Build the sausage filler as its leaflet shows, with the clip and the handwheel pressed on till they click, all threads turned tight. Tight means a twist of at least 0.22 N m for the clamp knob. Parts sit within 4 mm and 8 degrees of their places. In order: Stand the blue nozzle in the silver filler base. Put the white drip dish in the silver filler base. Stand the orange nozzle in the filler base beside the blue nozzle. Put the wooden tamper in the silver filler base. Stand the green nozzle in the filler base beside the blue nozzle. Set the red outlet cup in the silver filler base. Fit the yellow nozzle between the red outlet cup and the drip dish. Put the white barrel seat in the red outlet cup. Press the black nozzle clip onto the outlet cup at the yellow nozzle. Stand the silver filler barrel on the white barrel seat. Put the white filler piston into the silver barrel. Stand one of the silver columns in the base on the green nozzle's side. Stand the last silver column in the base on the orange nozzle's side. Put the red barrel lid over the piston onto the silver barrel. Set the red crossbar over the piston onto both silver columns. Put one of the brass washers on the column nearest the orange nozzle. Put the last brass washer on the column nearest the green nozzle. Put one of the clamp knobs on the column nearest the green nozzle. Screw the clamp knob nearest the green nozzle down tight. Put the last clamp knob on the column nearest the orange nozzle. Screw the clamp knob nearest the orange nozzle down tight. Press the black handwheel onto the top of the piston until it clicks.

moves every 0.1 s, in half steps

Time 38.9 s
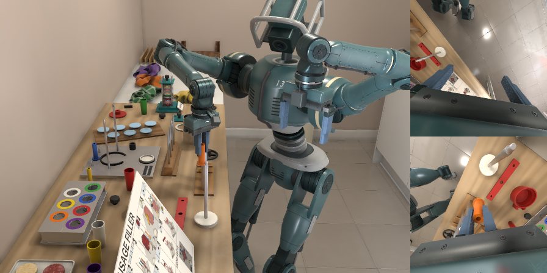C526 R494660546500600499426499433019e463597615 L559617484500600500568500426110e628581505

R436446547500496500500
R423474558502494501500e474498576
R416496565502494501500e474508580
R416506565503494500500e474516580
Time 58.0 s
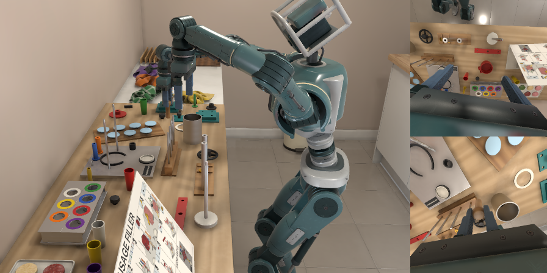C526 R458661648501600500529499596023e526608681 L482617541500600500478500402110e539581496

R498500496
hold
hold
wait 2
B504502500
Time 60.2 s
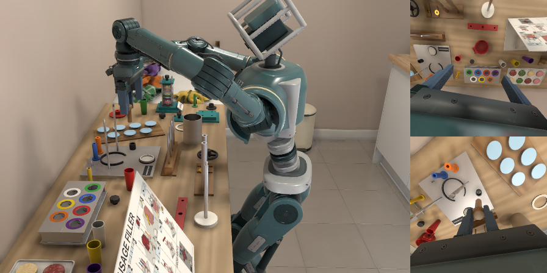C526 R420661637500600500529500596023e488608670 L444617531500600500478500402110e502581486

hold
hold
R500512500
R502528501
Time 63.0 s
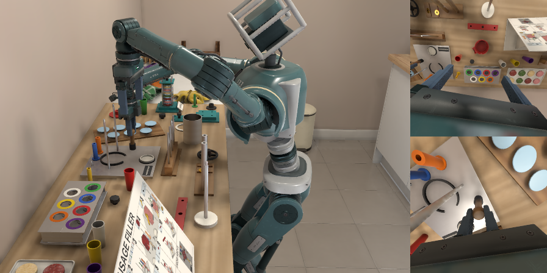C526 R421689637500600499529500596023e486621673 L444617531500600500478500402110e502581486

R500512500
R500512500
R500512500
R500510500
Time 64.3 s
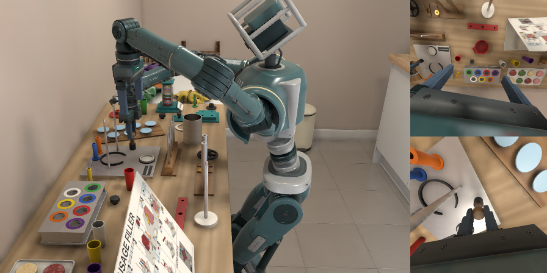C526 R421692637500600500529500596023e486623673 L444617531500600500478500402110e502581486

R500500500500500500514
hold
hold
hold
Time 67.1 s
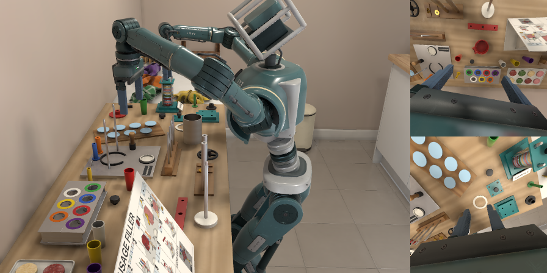C526 R455651709501600500530500596037e528607717 L444617531500600500478500402110e502581486

R548506600500502500500e553512526
R550506601e551510522
R548506600
R548506600
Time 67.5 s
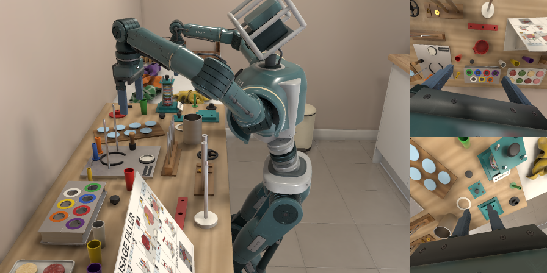C526 R466652731500600499530501595037e539610723 L444617531500600500478500402110e502581486

R547506601
R547508601
R548512600501502498500
R546528596
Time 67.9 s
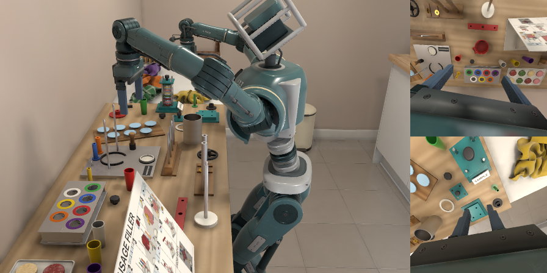C526 R477654752501600499531500595037e544613725 L444617531500600500478500402110e502581486

R542546588
R535566570
R524574552
R515560531
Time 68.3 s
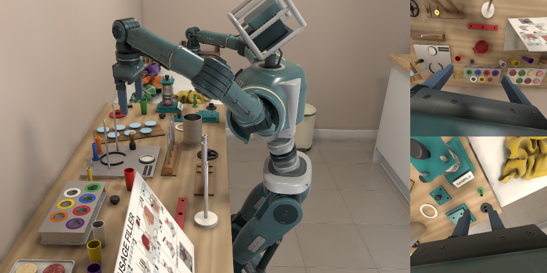C526 R483668766501600500531500595037e546618726 L444617531500600500478500402110e502581486

R507538515
R504520505
R500510503
hold
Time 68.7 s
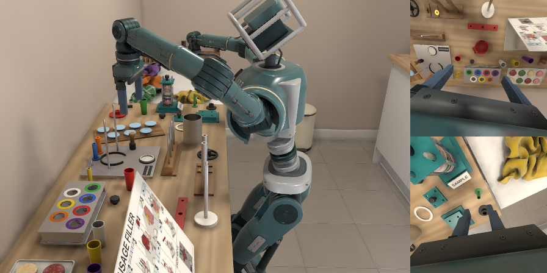C526 R484673768501600500531500595037e546620726 L444617531500600500478500402110e502581486

hold
hold
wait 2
R500514500
R500532500e500502500
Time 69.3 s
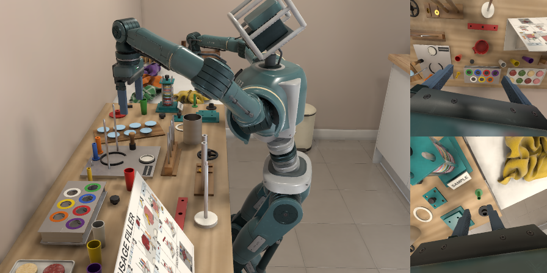C526 R484675768501600500531500595037e546620726 L444617531500600500478500402110e502581486

R499550502499500502500
R496556502
R499548502
R499530502
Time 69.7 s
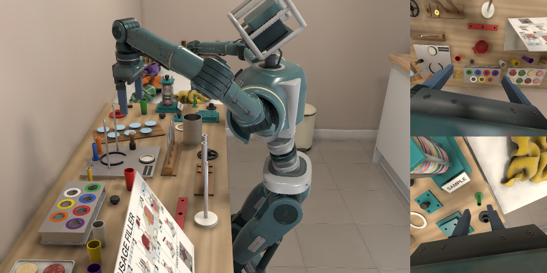C526 R484685768500600500531500595037e546623726 L444617531500600500478500402110e502581486

R500516500
R500508500
hold
hold
R500500500
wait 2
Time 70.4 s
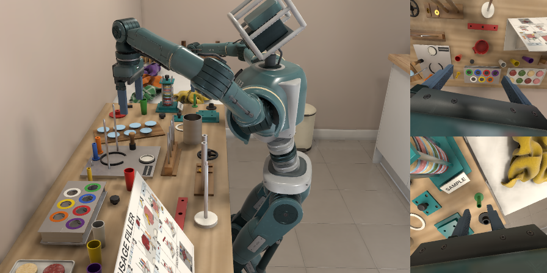C526 R484687768500600500531500595037e545623726 L444617531500600500478500402110e502581486

R500518500
R499538502
R500552503
R502554501
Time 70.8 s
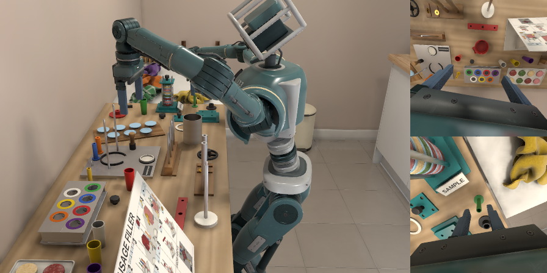C526 R483693768500600500531500595037e544625726 L444617531500600500478500402110e502581486

R500544500
R500530500
R500514500
hold
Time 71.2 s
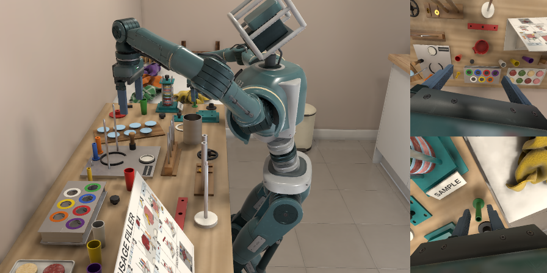C526 R484700768500600500531500595037e543628726 L444617531500600500478500402110e502581486

hold
R500500500502500501462
hold
hold
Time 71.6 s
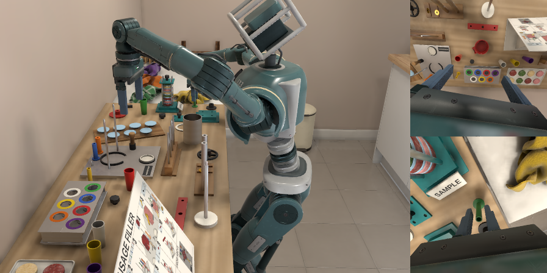C526 R483700768499600500531500595022e543628726 L444617531500600500478500402110e502581486

hold
hold
hold
hold
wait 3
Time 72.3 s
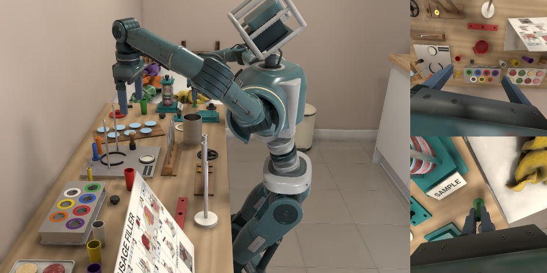C526 R484700768499600500531500595011e543628726 L444617531500600500478500402110e502581486

R500482500
R500462500
R498436499500502500500
R495418496498504499500
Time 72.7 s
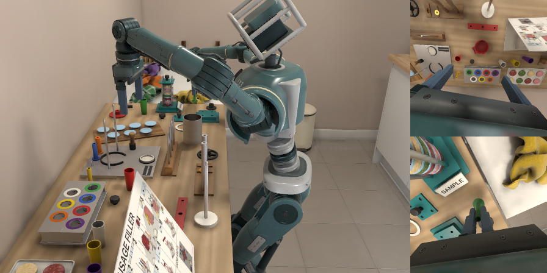C526 R483690768499600500532500595011e545625726 L444617531500600500478500402110e502581486

R494418495498504499500
R491426496501506498500
R487426491501510498500e491470496
R482416487500514500500
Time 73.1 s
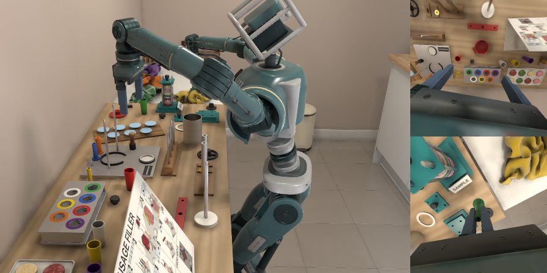C526 R481673767500600500538500593011e545620726 L444617531500600500478500402110e502581486

R476406482500520500500
R471402479500524500500
R469402478501524498500
R471408479501524498500
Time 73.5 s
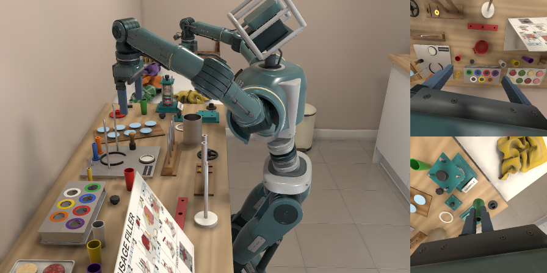C526 R475652762500600501553499585011e539612723 L444617531500600500478500402110e502581486

R473426480500522500500
R474446481500522500500
R471470479500524500500
R468488476500526500500
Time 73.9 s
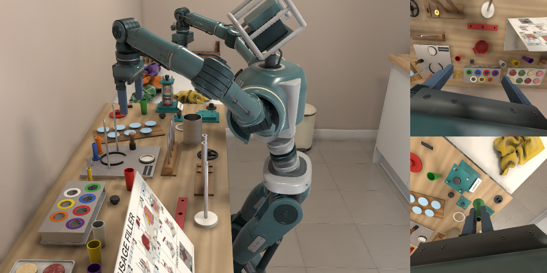C526 R469642758500600500567500574011e531607719 L444617531500600500478500402110e502581486

R477506481500520500500
R488514489500512500500
R495512496
R497506498
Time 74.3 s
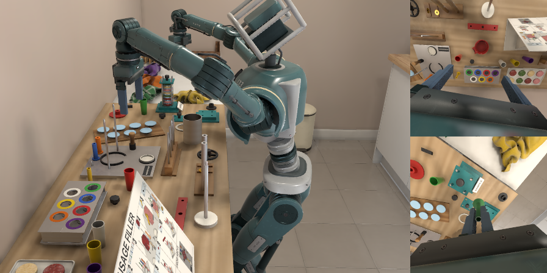C526 R467644756500600500573500568011e529607718 L444617531500600500478500402110e502581486

R498502499500500500500
hold
hold
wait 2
B500501503
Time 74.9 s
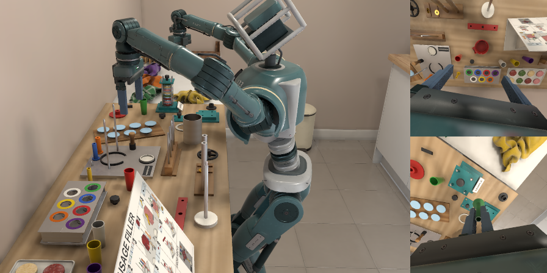C526 R466644755500600500573500568011e529607718 L444617531500600500478500402110e502581486

B499502511
R498500499 B498505522
B498508534
B497510545
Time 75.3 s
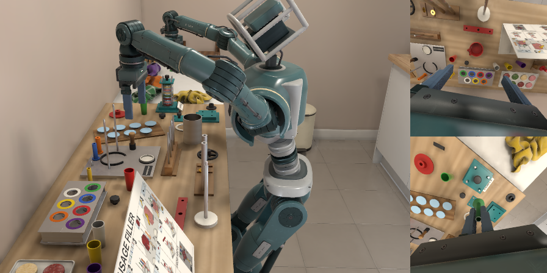C526 R454644745500600500568500574011e522607714 L450617520500600500486500401110e508581481

B496512555
B495514562
B495516570
B494517574
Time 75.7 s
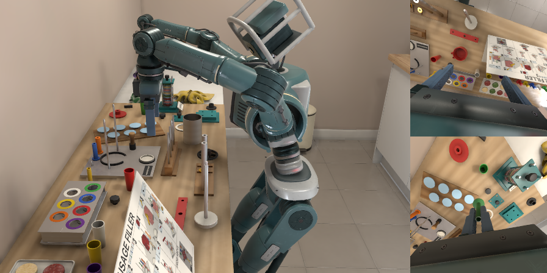C526 R428644716500600500552500585011e501607699 L466617493500600500505500400110e530581467

B494517578
B494517579
B494517578
B494517576
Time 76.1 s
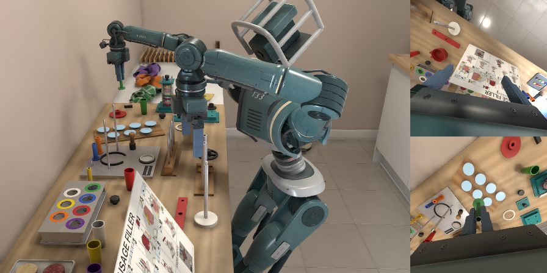C526 R403644674500600500531499595011e479607675 L493617466500600500528500404110e561581456

B494516573
B495515566
B495513559
B496511549
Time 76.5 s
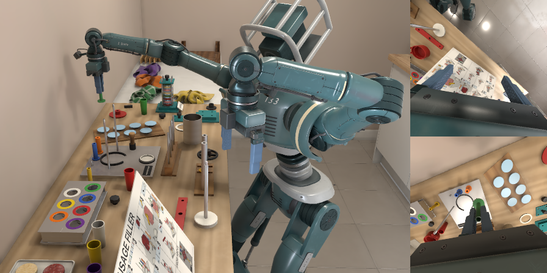C526 R392644636500600501512499599011e465607650 L519617449500600501546500411110e589581452

B497509539
B499506528
B499503516
hold
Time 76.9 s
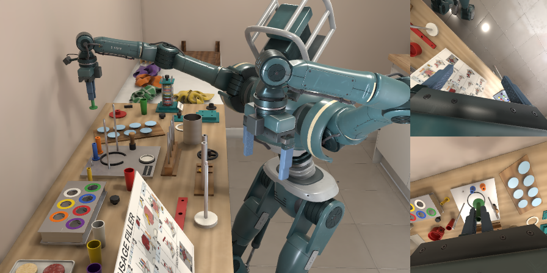C526 R389644621500600501505499600011e460607638 L530617444500600500552500415110e602581452

hold
hold
hold
hold
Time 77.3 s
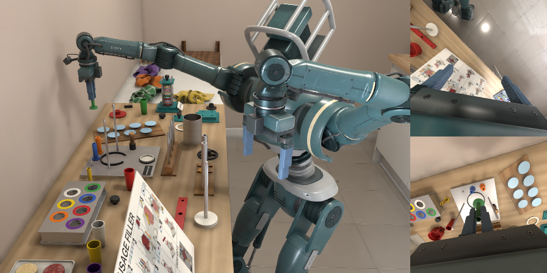C526 R389644621500600500505500600011e460607638 L530617445500600500552500415110e602581452

hold
hold
R499514492500506500500
R499530482500512500500
R497554470500520500500
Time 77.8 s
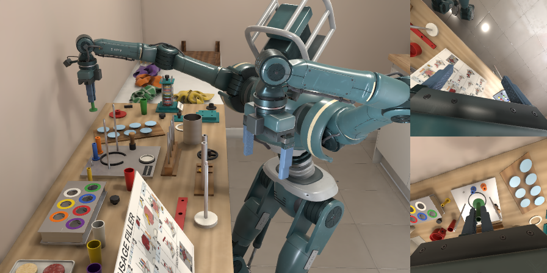C526 R389647619500600500509500600011e460609638 L530617445500600500552500415110e602581452

R496572462500526500500
R496584455500530500500
R495588452499532502500
R495592449499534502500
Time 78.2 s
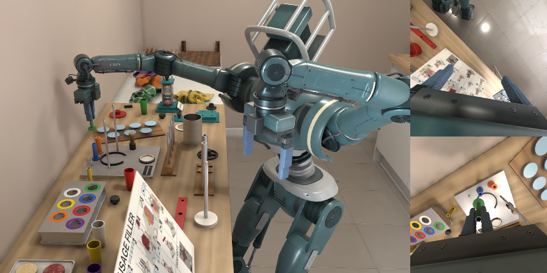C526 R388664610500600500530500595011e458615637 L530617445500600500552500415110e602581452

R494590451500534500500
R496586455500528500500
R496578465500522500500
R499556482499514502500
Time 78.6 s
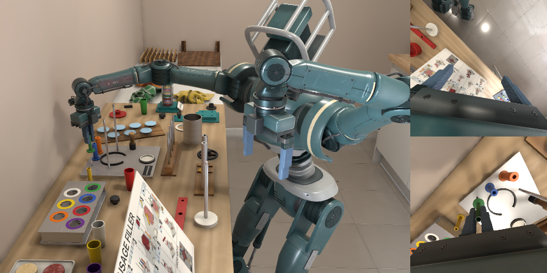C526 R387683601501600500550499587011e455622631 L530617445500600500552500415110e602581452

R500536493
R500518500
R500508500
R498504499
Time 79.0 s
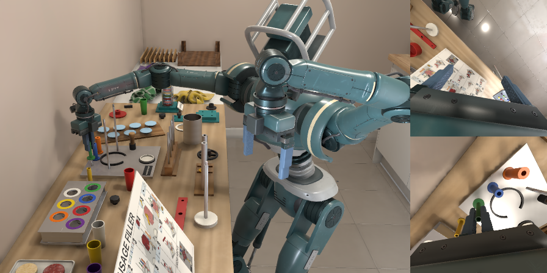C526 R387688600500600500552500585011e455624631 L530617445500600500552500415110e602581452

hold
R500500500
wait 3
R500502500
R500506503
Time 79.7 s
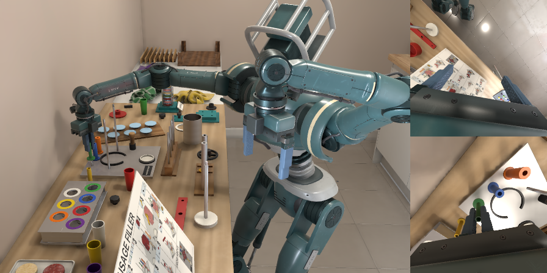C526 R387689600500600500552500585011e455625631 L530617445500600500552500415110e602581452

R502510504
R500512503
R500512500
R500510500
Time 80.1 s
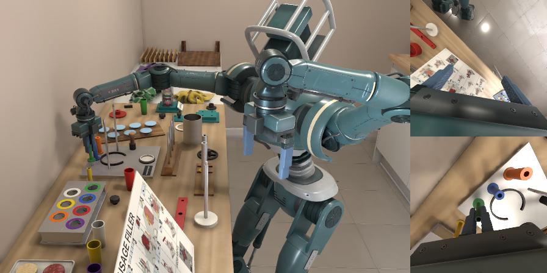C526 R387691600500600500552500585011e455626631 L530617445500600500552500415110e602581452

R500510500
R500510500
R500510500
R500510500
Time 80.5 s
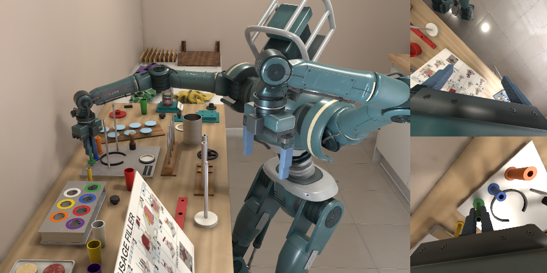C526 R387693600500600500552500585011e455627631 L530617445500600500552500415110e602581452

R500510500
R500510500
R500510500
R500510500
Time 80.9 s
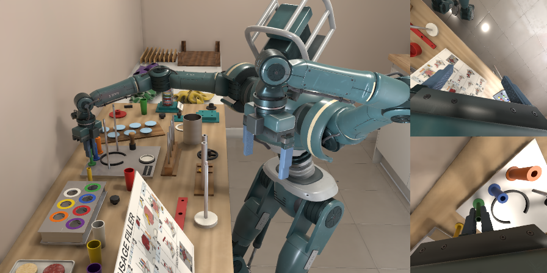C526 R387695600500600500552500585011e455627630 L530617445500600500552500415110e602581452

R500510500
R500508500
R500504500
hold
hold
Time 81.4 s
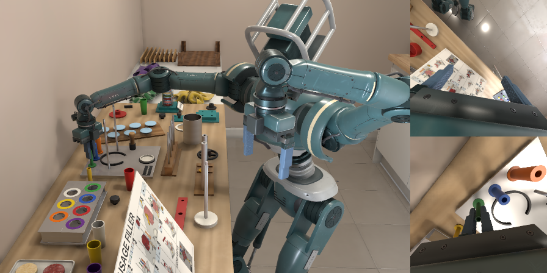C526 R387697600500600500552500585011e455628630 L530617445500600500552500415110e602581452

R500502500500500500513
hold
hold
hold
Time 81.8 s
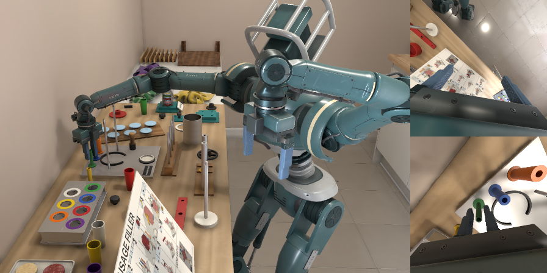C526 R387697600500600500552500585024e455628630 L530617445500600500552500415110e602581452

R500496500
R500480500
R500456500
R501428498
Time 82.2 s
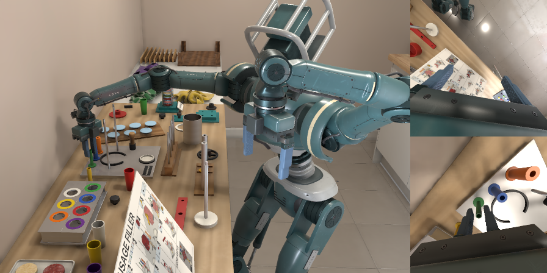C526 R387693600500600500552500585024e455626631 L530617445500600500552500415110e602581452

R502412497500498500489e504456505
R505414494500496500500
R510422490500492500495
R518424479498484499500
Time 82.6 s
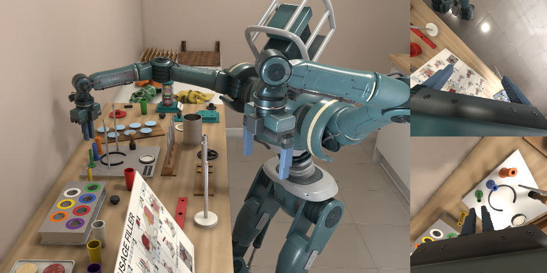C526 R388675599499600500549501587015e456618632 L530617445500600500552500415110e602581452

R525420469498476499516
R533416458500468500500
R538418451500462500523
R539430450501462498500
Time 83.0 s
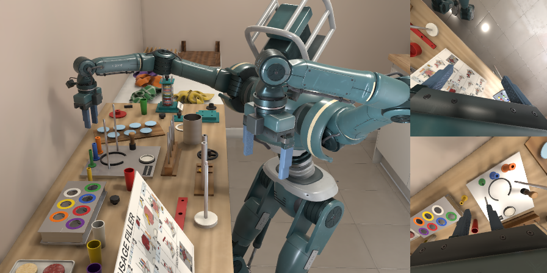C526 R395657591499600499529501596040e457611633 L530617445500600500552500415110e602581452

R539442450501462498520
R537464453500464500500
R535484456500468500514
R531498461500472500500
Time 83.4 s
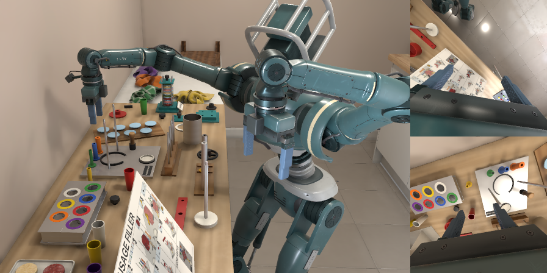C526 R403649581500600500503500600069e458607631 L530617445500600500552500415110e602581452

R530504462498472499510
R533514458498470499500
R538524451500464500504
R541536448500462500500e497504490
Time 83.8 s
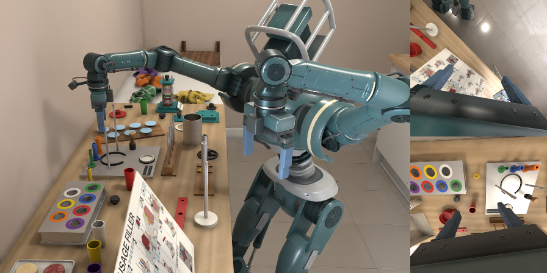C526 R410651571500600500479500598083e457608629 L530617445500600500552500415110e602581452

R542544449500462500504
R541546451498462499500
R541546448498462499504
R542546446500462500500
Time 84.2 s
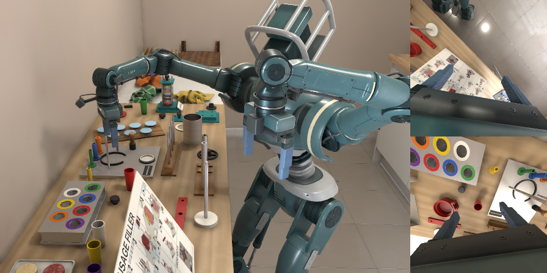C526 R419661560500600499453501588091e456610626 L530617445500600500552500415110e602581452

R542546446500462500503
R542546449500462500500
R541544451500462500504
R541546448498460499500
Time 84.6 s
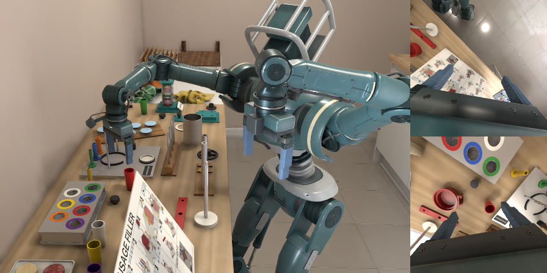C526 R428671549500600500430500571098e454614620 L530617445500600500552500415110e602581452

R541546448498462499504
R542546449500462500500
R541544451500462500503e497510456
R542546449500462500500
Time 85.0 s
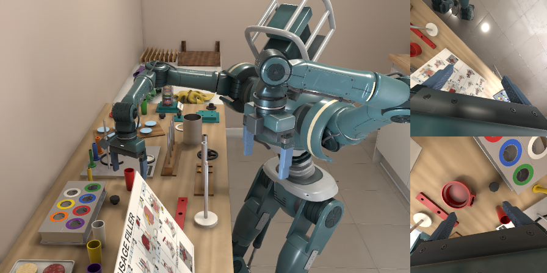C526 R437681538500600500412500548105e453617611 L530617445500600500552500415110e602581452

R539544450498462499504
R538544451498464499500
R533538458500468500500
R525526469499478502500
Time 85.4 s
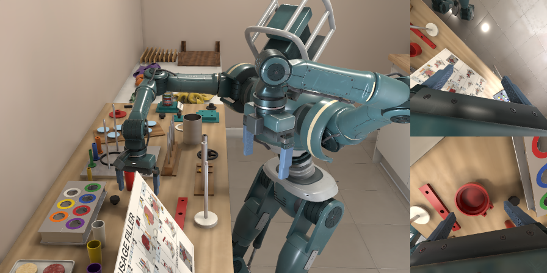C526 R445690527500600500403500523109e453621601 L530617445500600500552500415110e602581453

R516516482499488502500
R507508490500494500500
R504504495500496500500
R501502498
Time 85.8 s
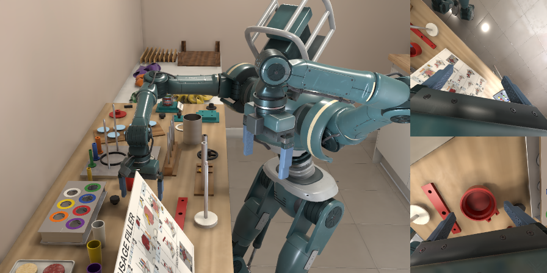C526 R447692525500600500401500516109e453623598 L530617445500600500552500415110e602581453

hold
hold
hold
hold
R500516500
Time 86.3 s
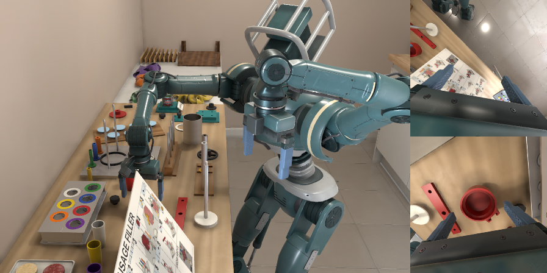C526 R447693525500600499401500516109e453623598 L530617445500600500552500415110e602581453

R500534503501500498500
R502548504
R502552501
R500542500
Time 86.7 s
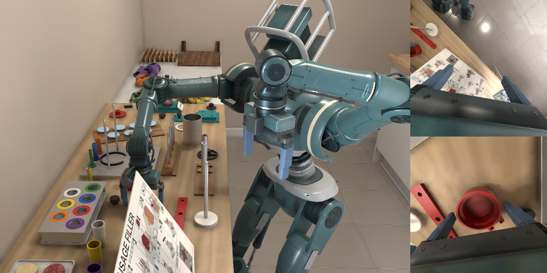C526 R447703525500600500401500516109e453627597 L530617445500600500552500415110e602581453

R500528500
R500514500
hold
hold
